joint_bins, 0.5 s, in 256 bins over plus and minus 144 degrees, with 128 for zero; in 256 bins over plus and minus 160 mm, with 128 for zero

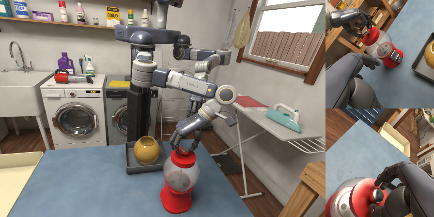R joints 42 87 -93 53 67 -116 141, 530 -443 1087, -1 0 -100, -70 -71 0, 37, tips 14 21 124, 24 72 125, 6 72 125, -10 40 65, -21 39 59. L joints -4 94 -97 83 79 -49 25, 430 -201 1110, 0 0 -100, -38 93 0, 96, tips 15 13 123, 24 -106 124, 6 -106 125, -10 -40 66, -21 -39 60. Torso joints 714. Base. Camera 715 -890 1468, -50 75 -43, 81 58 9

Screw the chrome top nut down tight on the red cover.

129 129 128 130 128 128 127 144 129 118 129 127 138 128 128 138 128 128 128 128 128 128 128 128 128 128 128 128 128 128 255 128 128 128 128 128 128 128 128 128 128 128 128 128 128 128 128 128 128 128
